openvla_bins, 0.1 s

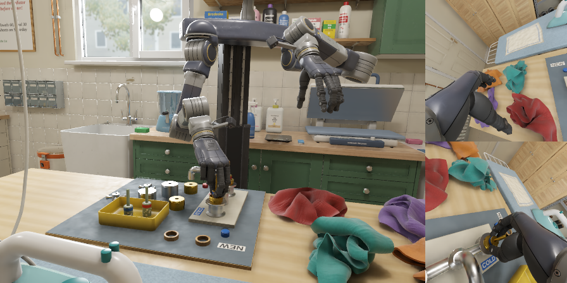R 11 129 766, -2 99 17, 44 16 -89, 15, tips 13 31 124, 24 61 125, 5 61 125, -10 43 56, -22 42 51. L 266 -95 779, -3 98 19, -28 -18 94, 96, tips 15 12 123, 21 -106 124, 4 -106 125, -13 -107 122, -28 -104 102. Base. Camera 352, 3 -98 -18

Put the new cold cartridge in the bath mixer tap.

128 127 128 128 128 128 48 128 128 128 128 128 128 128 128 128 128 128 128 128 128 128 128 128 128 128 128 128 255 128 128 128 128 128 128 128 128 128 128 128 128 128 128 128 128 128 128
